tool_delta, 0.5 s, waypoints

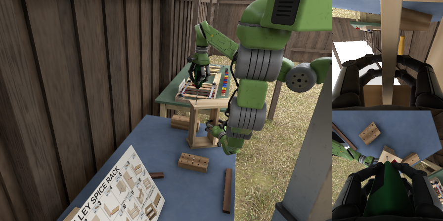R 182 369 1142, 0 100 2, -62 -2 78, 18, tips 20 -16 145, 18 18 145, -18 18 145, -18 -18 145. L 300 650 1197, -19 -1 98, -98 0 -19, 9, tips 19 12 130, 18 -13 130, -18 -13 131, -18 13 130. Base. Camera 790, 1 43 90, 100 -3 0

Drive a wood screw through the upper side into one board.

R499498520501499500485t499529484i500459474m500458474r500541475 L500500501501502500491t500480484i501532463m501533472r501468478 B500500500
